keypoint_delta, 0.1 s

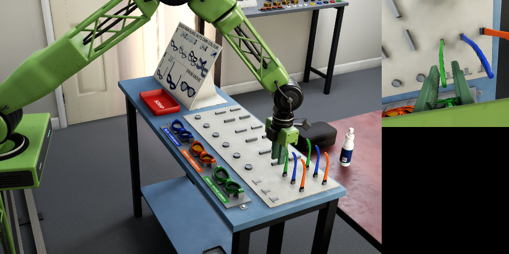R 285 783 1182, 0 100 -1, 42 -1 -91, 24. Base. Camera 1705, 0 49 87, 100 -1 0

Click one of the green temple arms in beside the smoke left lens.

R510506502501499502500499501 B500500500
